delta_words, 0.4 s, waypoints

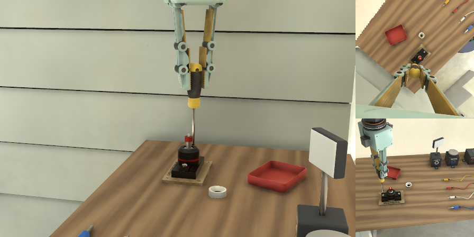R 38 170 1025, 0 100 0, -93 0 -38, 30. Camera 1234, 0 25 97, 100 0 0

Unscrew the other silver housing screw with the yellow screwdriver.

R left 3 near 1 cw 37 close 9
